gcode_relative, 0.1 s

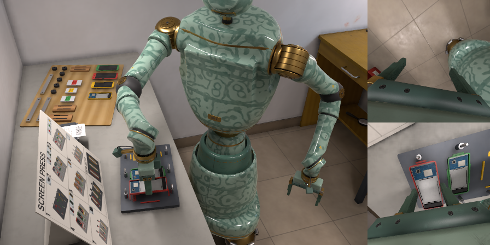R 589 -34 865, -2 0 -100, -80 -60 1, 57. L 84 407 528, 1 0 -100, 0 -100 0, 110. Base. Camera 1240 459 1744, -69 -38 -61, -48 87 0

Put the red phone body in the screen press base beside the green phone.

T1 G91 G1 X0.4 Y0.9 Z-6.3 A-0.2 B-0.1 C0.1 S53.2
